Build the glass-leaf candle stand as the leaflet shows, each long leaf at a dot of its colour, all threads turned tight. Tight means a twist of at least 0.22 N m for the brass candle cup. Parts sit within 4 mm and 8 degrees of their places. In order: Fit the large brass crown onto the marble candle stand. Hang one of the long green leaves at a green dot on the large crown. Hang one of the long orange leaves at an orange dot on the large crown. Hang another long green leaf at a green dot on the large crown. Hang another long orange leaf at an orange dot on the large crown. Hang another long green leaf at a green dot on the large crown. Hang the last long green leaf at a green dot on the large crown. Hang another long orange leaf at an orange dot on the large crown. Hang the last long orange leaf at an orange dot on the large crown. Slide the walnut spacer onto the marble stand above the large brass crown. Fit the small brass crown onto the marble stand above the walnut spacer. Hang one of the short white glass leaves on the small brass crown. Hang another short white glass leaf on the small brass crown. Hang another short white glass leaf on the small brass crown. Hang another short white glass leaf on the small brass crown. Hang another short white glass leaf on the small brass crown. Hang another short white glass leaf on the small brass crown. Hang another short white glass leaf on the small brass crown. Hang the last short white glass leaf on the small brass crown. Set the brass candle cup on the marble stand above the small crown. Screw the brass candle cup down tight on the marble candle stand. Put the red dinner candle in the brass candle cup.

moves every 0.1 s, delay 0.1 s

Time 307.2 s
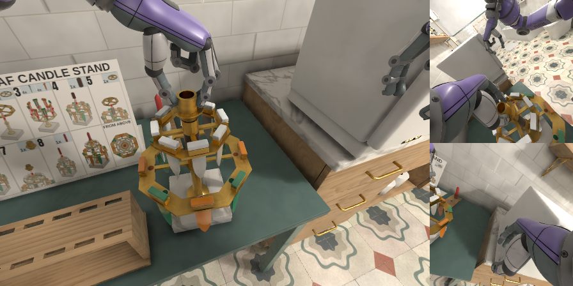C545 R569531310500600500489500599041t515519624i523575625m507575626r490540566e615537258 L492535315500600500400500495023t514472624i524434625m506435625r490457556e405512291

L500500498500549500500t502493498i499505498e531506523
L500500498500546501500i499505499m500504499
L499500498500539501500t501493499i499504499
L499500499500528501500i500503499m500503499
L499500499500515501500t500497500i500501500m500501500
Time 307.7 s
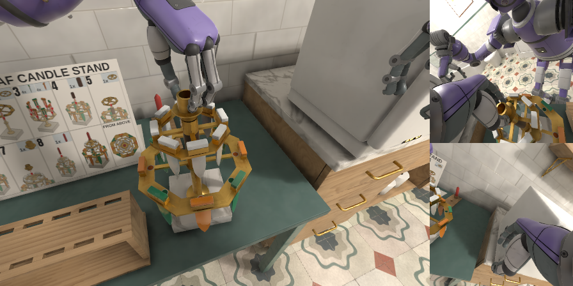C545 R569531310500600500489500599041t515519624i523575625m507575626r490540566e615537258 L492534315501600499427501569024t514474624i523435625m506435625r490457556e420515301

L499500499501506501500t500500499i500499500m500499500
Lt500501500i500498500m500498500
L499501499500498501500t500501500i500498500m500498500e497497499
L499501500500490501500t501502500i500497500m500497500e490497495
L500500500500479501500t501505500i500494500m500493500r500501502
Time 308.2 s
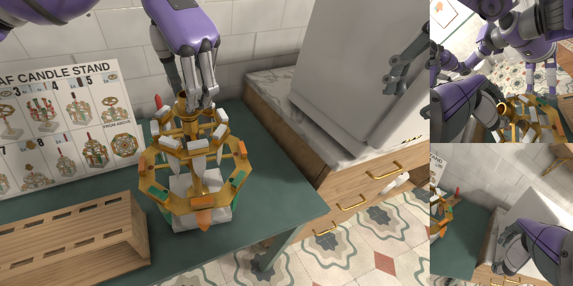C545 R569531310500600500489500599041t515519624i523575625m507575626r490540566e615537258 L492535315500600499432501573028t514476624i524433625m506433626r490457556e420514301

L500500500500467500500i500494500r500501505
L500500500501457500500r500501505e467494479
L499500500501454500500i500498500m500498500r500501506
L499499500500453500500r500501505
L500499500500452500500r500501504
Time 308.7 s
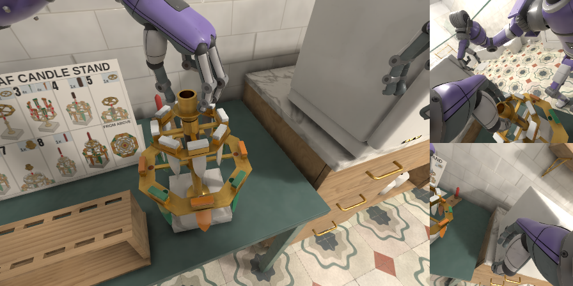C545 R569531310500600500489500599041t515519624i523575625m507575626r490540566e615537258 L491535315499600499400499502040t515481624i524426625m506426626r490459564e405512291

L500500500501452500500e484484482
L500500500501452499500r500500501
L500499500500453499500
L500500500500452500500
L501500500500452500500e519474506
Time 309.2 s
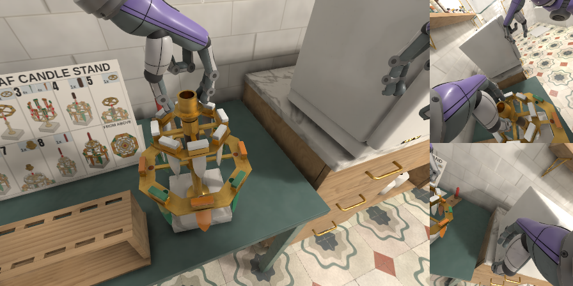C545 R569531310500600500489500599041t515519624i523575625m507575626r490540566e615537258 L491535315500600499430499429040t515481624i524426625m506425626r490460566e403503286

L501499500500453500500e527477512
L500499500500453501500
L501500500500452501500
L501500500501453501500
L500500499501461501500e536479508
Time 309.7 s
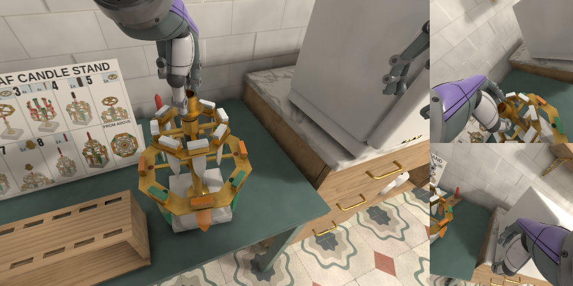C545 R569531310500600500489500599041t515519624i523575625m507575626r490540566e615537258 L492534315501600500519499402040t515481624i524426625m506425626r490460566e420490293

L500500499500472501500
L500500500499485501500
hold
hold
hold
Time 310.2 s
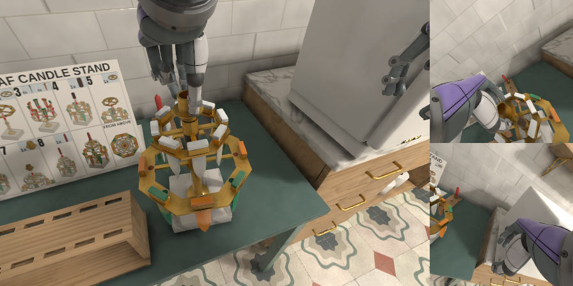C545 R569531310500600500489500599041t515519624i523575625m507575626r490540566e615537258 L492535315500600499544499410040t515481624i524426625m506425626r490460566e428487294

L500500500501501500500t500495500i500505500m500506500
hold
L500500500500501500500t500495500i500505500m500506500
Lt500496500i500505500m500505500
Lt500496500
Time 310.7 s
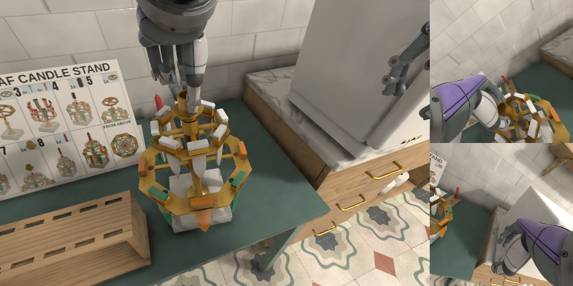C545 R569531310500600500489500599041t515519624i523575625m507575626r490540566e615537258 L492535315500600500543500410027t515475624i524432625m506433626r490460566e427487294

Lt500498500i500501500
Lt501491498i499504499m500504498r500500499
L500500500500502500500t502483495i499508497m500508496r500500497
L500500500500510500500t502483495i499509497m500508496
L500500500500520500500t501483495i499510497m500509497r500500497
L500500500500533500500t501481494i499511497m500509497r500500497e470513492
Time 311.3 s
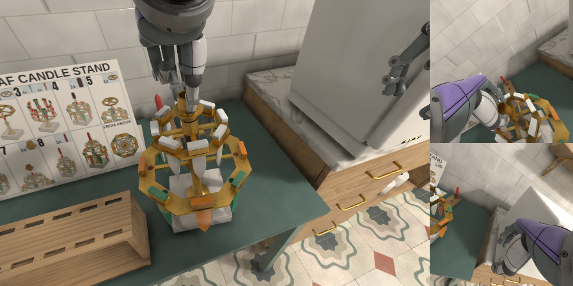C545 R569531310500600500489500599041t515519624i523575625m507575626r490540566e615537258 L492535315500600500533500406022t516472624i524434625m506435625r490460563e423489294

L500500500500542500500m500510497
L500500500500547500500r500500497
L500500500500548500500t500483495i498510498m499509497e463528487
L500500499500548500500t500484496i498509498m499508497r500499497
L500500499499548500500t500487496i498508498m500507497
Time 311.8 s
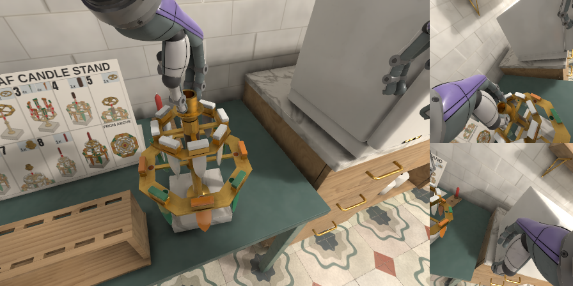C545 R569531310500600500489500599041t515519624i523575625m507575626r490540566e615537258 L492535315499600500446500416022t516472624i524434625m506435625r490459558e405502287

L500500500499548500500t500490497i499506498m500505498e484521494
L500500499500547500500t500493499i499505499m500504499r500499499
L500500499500548500500t499494499i500504499
L500500499499548500500t500492498i499505499r500499499
L499501499499548500500t500493498i499504499e516510516
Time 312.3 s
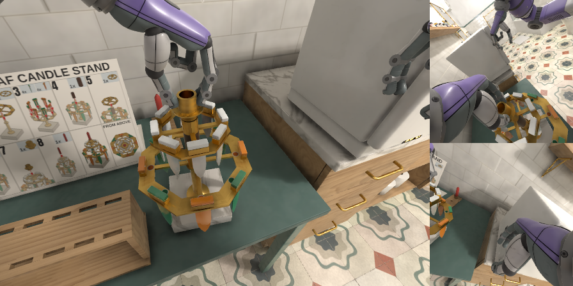C545 R569531310500600500489500599041t515519624i523575625m507575626r490540566e615537258 L492534315500600500402500480023t515472624i524434625m506435626r490458556e403512289

L499501499500548500500t500495499i499503499m501503499
L500500499500548500500t500496499i500503499r500500501
L500500499500546500500t500495499i500504499r500500502
L500500499500538501500t500494498m500504498e530501518
L500500499500527501500t500494499i500503500m500503499r499500500
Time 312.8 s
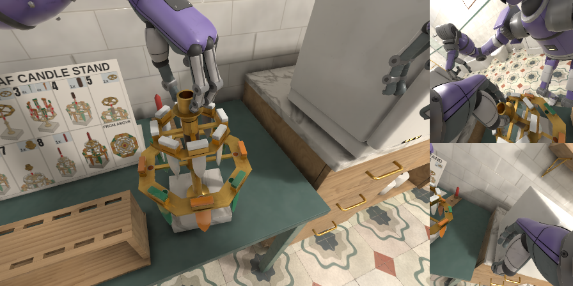C545 R569531310500600500489500599041t515519624i523575625m507575626r490540566e615537258 L492535315501600500422501562024t514473624i524435625m506435626r490457557e418515300

L499500500501516501500t500498500i500501500m500501500r500500499
L499500500t500500501i500499500m500499500
L499500500500501501500t500501500i500498500m500498500
L499500500500498500500t500502500i500497500m500498500
L500500500500490500500t500502499i500497500m500497500
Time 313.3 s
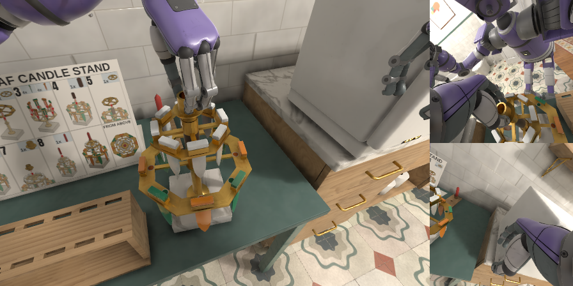C545 R569531310500600500489500599041t515519624i523575625m507575626r490540566e615537258 L491535315500600500435500576027t514475625i524433625m506433626r490457557e422515302

L500500500500479500500t500505500i500494500m500493500r500501501
L500500500500467500500t501505500i500494500r500501505e472496484
L500500500501457500500r500502506
L500500500501453500500r500501506
L500500500500452499500r500501504
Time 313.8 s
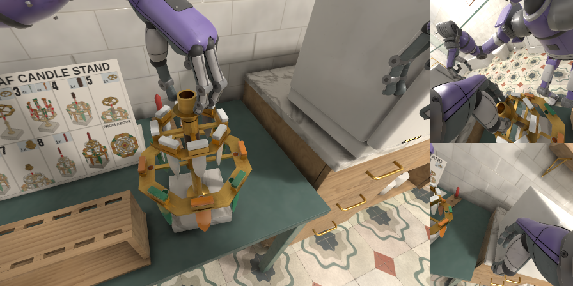C545 R569531310500600500489500599041t515519624i523575625m507575626r490540566e615537258 L492535315499600500405499531039t515480624i524426625m506426626r490459562e408513293

L500500500500452499500r500500503e476488478
L500499499500452499500
L500499499501453499500
L500499500501452500500
L500500500500452500500e509477500
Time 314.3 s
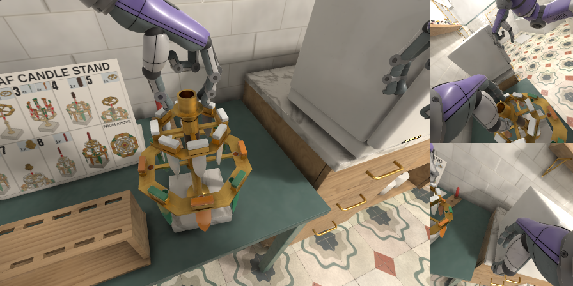C545 R569531310500600500489500599041t515519624i523575625m507575626r490540566e615537258 L491535315499600500417499445040t515481624i524426625m506426626r490460566e401506286

L501500500500452499500
L501500500501452499500
L501500500500452500500e534472513
L501499500500453500500
L500499500500454501500
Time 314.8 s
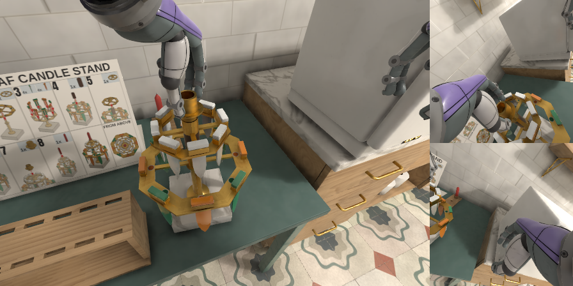C545 R569531310500600500489500599041t515519624i523575625m507575626r490540566e615537258 L492535315501600500492500400040t515481624i524426625m506426626r490460566e416492291

L500500500500462501500e536480508
L500500500500473501500
L500500499500486501500
hold
L500501500500499500500
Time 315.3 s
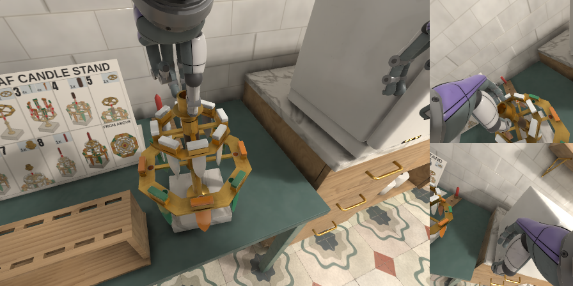C545 R569531310500600500489500599041t515519624i523575625m507575626r490540566e615537258 L491535315500600501542501409040t515481624i524426625m506426626r490460566e427486293

hold
hold
L501500500499501500500t500497500i500503500m500504500
L501501500498502500500t500495500i500505500m500506500
Lt500495500i500505500m500506500
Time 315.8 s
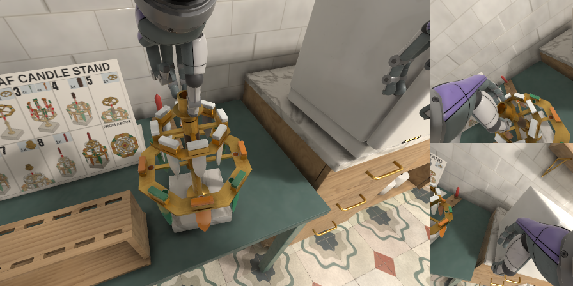C545 R569531310500600500489500599041t515519624i523575625m507575626r490540566e615537258 L492535315500600500542500409037t515479624i524428625m506428626r490460566e427486294

Lt500495500i500505500m500505500
Lt500496500i500504500
Lt500497499i500502499m500503499
Lt501490498i499505499m500506498r500500498
L500500500500501500500t501483495i499508498m500509496r500500497
L500499500500510500500t501480494i498509498m500510496r500500497
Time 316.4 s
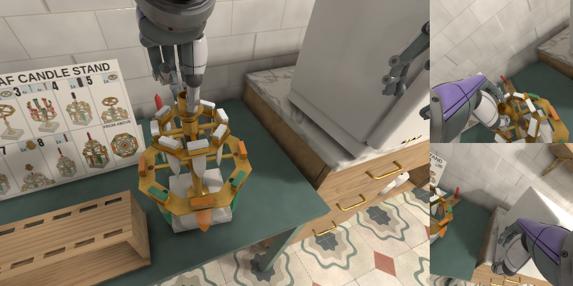C545 R569531310500600500489500599041t515519624i523575625m507575626r490540566e615537258 L492535315500600499541499409024t515473624i524434625m506434625r490460565e427486294

L500499500500521500500t501480494i499510497m500511496r500500497
L500499500500533499500t501481494r500500497
L500500500500542499500t501482495i499509498m499510497r500500497e462520489
L500500500500546500500t501484495i498508498r500500497
L500499500500548500500t501485496i499507498m499508497r500499497
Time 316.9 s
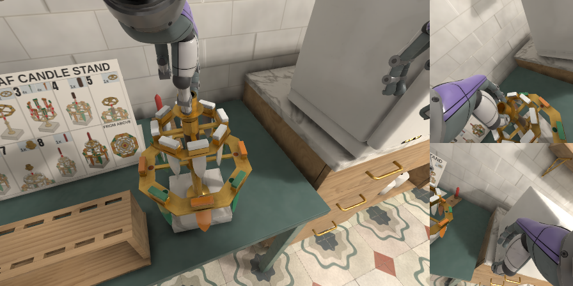C545 R569531310500600500489500599041t515519624i523575625m507575626r490540566e615537258 L492535315500600499487499401023t515472624i524435625m506435625r490459560e411495290

L500500500500548499500t500488497i499506499m500507498
L500500500500547499500t500490498i499505499m501506498r500499498e478523490
L500500500500549500500t500492498i499504499m501505498r500499499
L500500499500548500500t500494498i500503499m500504498r500499499
L500500499499547500500t500495499i500502499m500503499r500499501
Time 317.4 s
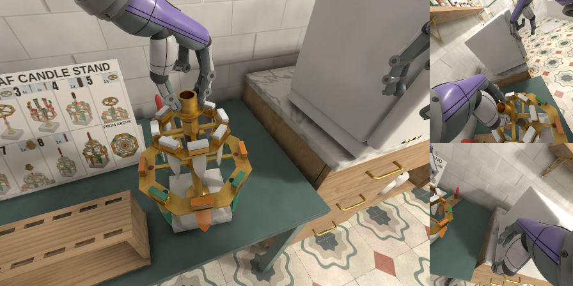C545 R569531310500600500489500599041t515519624i523575625m507575626r490540566e615537258 L492535315499600499413499450024t515473624i523434625m506435626r490458556e401508286

L500500500499547500500r500500502
L500500500500547499500t500491498i500504499m500505498e518510517
L500500499500548499500t500486496i499506498m500507497
L500500499500549500500r500500499
L500500499500547500500i499506498m500508497e535504522
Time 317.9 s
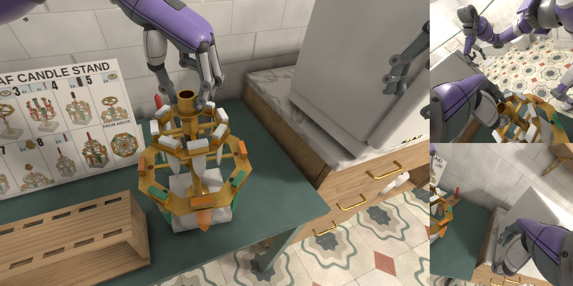C545 R569530310500600500489500599041t515519624i523575625m507575626r490540566e615537258 L492535315500600499407501536023t515473624i524435625m506435625r490458558e413514297

L500499499500537500500t501484496i499507499r500499498
L500500499500527500500t501487497i499506499m500507498
L500500499500515501500t500496499i500502499m500502499r500500501
L500499500501505501500t500501500i500499500m500499500
L500500500501501501500i500498500m500498500
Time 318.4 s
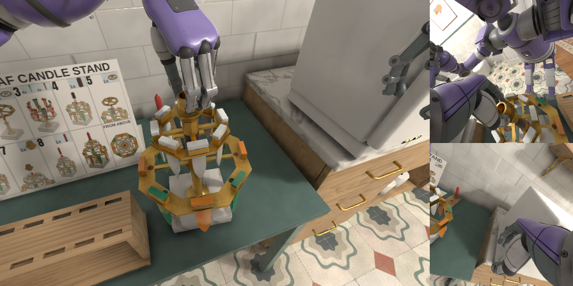C545 R569531310500600500489500599041t515519624i523575625m507575626r490540566e615537258 L492535315500600499437501578025t515474624i524434625m506434625r490457557e422515302

L500500500500499501500t500501500i500498500m500498500
L500500500500490501500t500502500i500497500m500497500
L500500500501479500500t500505500i500494500m500493500r500501501e482495490
L499500500501467500500t500506500r500502504
L499500499500458500500t500504500i500496500r500502506
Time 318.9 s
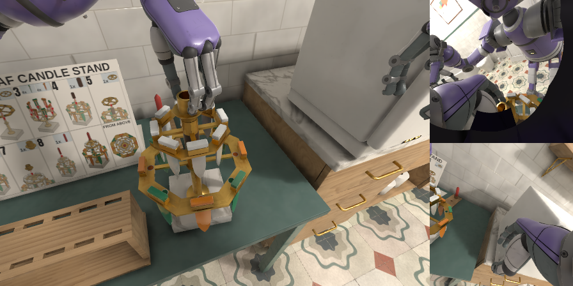C545 R569531310500600500489500599041t515519624i523575625m507575626r490540566e615537258 L492535315500600500422500563035t515478624i524429625m507428625r490458558e416514298

L499500500500453500500t500501500r500501505
L500499500500451500500r500500504e471490477
L500500500500452500500i500499500
L500500500501452500500
L500500500501453500500
